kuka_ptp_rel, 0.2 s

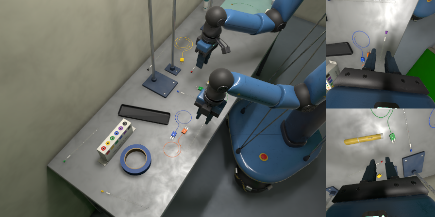R joints -22 12 106 2 -110 64, 484 -43 85, 12 8 -99, 65 75 13, 28. L joints 1 9 107 0 -109 56, 502 221 73, 12 0 -99, -83 54 -10, 28. Torso joints 656. Base. Camera 655 742 946, 0 -54 -84, -100 1 -1

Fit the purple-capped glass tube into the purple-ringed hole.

R: PTP_REL {A1 3.56, A2 0.11, A3 -0.46, A4 0.69, A5 -0.02, A6 4.96}
